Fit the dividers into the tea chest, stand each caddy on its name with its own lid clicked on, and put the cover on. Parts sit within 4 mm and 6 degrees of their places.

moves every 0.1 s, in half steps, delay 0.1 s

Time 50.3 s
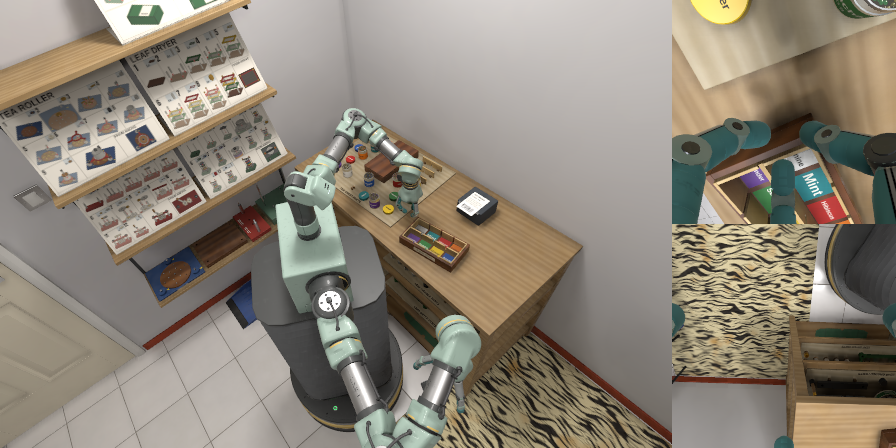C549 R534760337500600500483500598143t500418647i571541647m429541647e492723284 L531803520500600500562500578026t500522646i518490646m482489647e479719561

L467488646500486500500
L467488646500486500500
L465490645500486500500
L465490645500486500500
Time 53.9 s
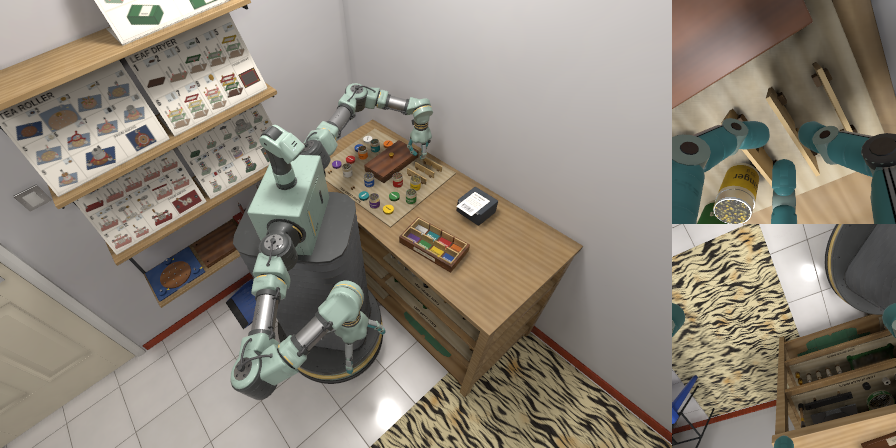C549 R474760364500600500521500598143t500418647i571541647m429541647e416723331 L553798599500600500575500566025t500521646i518490646m482490647e485722610

hold
hold
hold
hold
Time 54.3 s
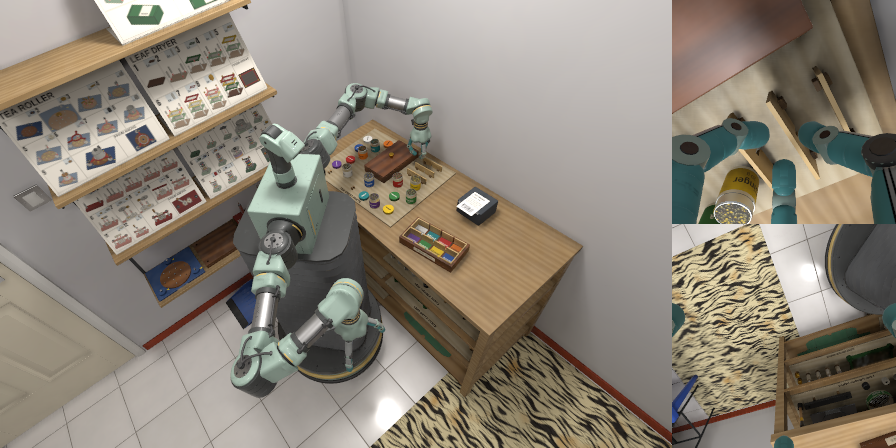C549 R474760365500600500521500598143t500418647i571541647m429541647e416723331 L553799600500600500575500566025t500521646i518490646m482490647e485722610

hold
hold
L511488509
L526478515
L542480524
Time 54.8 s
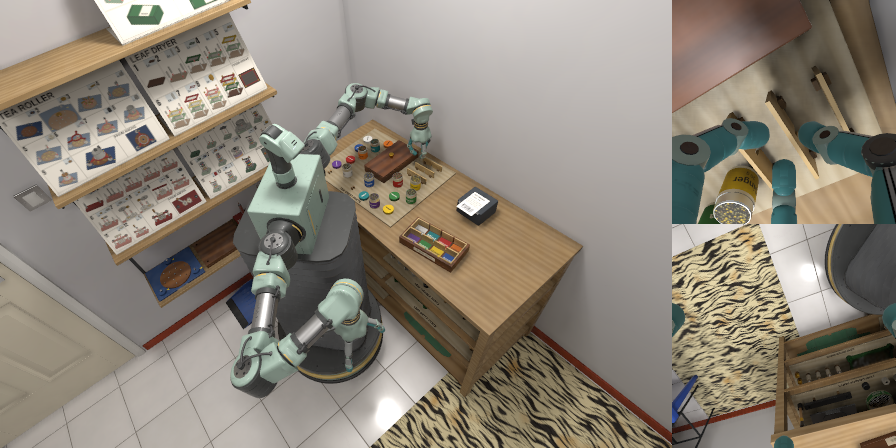C549 R474760365500600500521500598143t500418647i571541647m429541647e416723331 L553798600500600500575500566025t500521646i518490646m482490647e485722610

L549494528501500498500
L545524527
L537550521
L521568513
